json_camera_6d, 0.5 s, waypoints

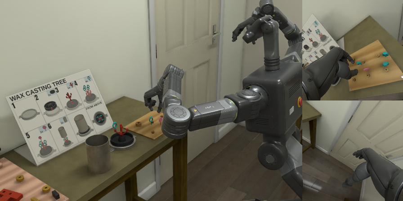R 512 -331 1918, 4 91 41, -78 -23 58, 96, tips 15 -12 123, 21 106 124, 4 106 125, -13 107 122, -28 104 102. L 18 41 1607, 4 91 41, 86 18 -48, 11, tips 15 -28 125, 16 -65 125, 6 -43 74, -10 -40 66, -22 -39 59. Base. Camera 787, -4 -91 -41
{"right": {"position": [0.512, -0.331, 1.918], "rotation": [-0.621, 0.343, -0.705, -0.783, -0.227, 0.579], "gripper": 0.096, "thumb": [0.015, -0.012, 0.123], "index": [0.021, 0.106, 0.124], "middle": [0.004, 0.106, 0.125], "ring": [-0.013, 0.107, 0.122], "little": [-0.028, 0.104, 0.102]}, "left": {"position": [0.018, 0.041, 1.607], "rotation": [0.514, -0.369, 0.775, 0.857, 0.184, -0.481], "gripper": 0.011, "thumb": [0.015, -0.028, 0.125], "index": [0.016, -0.065, 0.125], "middle": [0.006, -0.043, 0.074], "ring": [-0.010, -0.040, 0.066], "little": [-0.022, -0.039, 0.059]}, "base": [0.000, 0.000, 0.000]}

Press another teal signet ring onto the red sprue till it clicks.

{"right": {"position": [0.512, -0.331, 1.918], "rotation": [-0.621, 0.343, -0.705, -0.783, -0.228, 0.578], "gripper": 0.096, "thumb": [0.015, -0.012, 0.123], "index": [0.021, 0.106, 0.124], "middle": [0.004, 0.106, 0.125], "ring": [-0.013, 0.107, 0.122], "little": [-0.028, 0.104, 0.102]}, "left": {"position": [0.099, 0.035, 1.673], "rotation": [0.495, -0.371, 0.786, 0.868, 0.175, -0.464], "gripper": 0.011, "thumb": [0.016, -0.028, 0.125], "index": [0.015, -0.066, 0.125], "middle": [0.006, -0.043, 0.074], "ring": [-0.010, -0.040, 0.065], "little": [-0.021, -0.040, 0.059]}, "base": [0.000, 0.000, 0.000]}
